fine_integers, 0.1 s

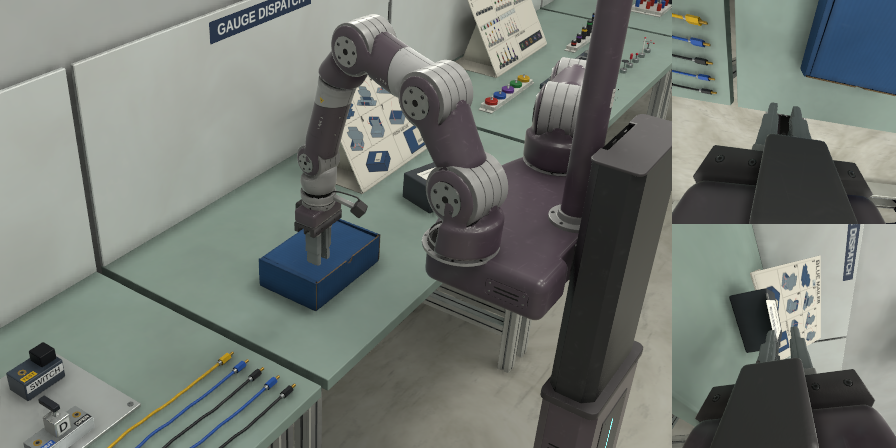R 360 -463 95, 100 -1 0, 0 0 100, 20. L 402 135 183, 0 -1 -100, 3 -100 1, 20. Base. Camera -495 1308 1174, 50 -69 -53, -80 -60 2
35988,-46280,9548,12204,11995,11993,2000,40158,13487,18339,31331,476,-33,1956,0,0,0

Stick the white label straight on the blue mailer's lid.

38598,-46440,7895,12282,12011,11881,2000,40136,13480,18338,31333,475,-40,1956,-2,2,0
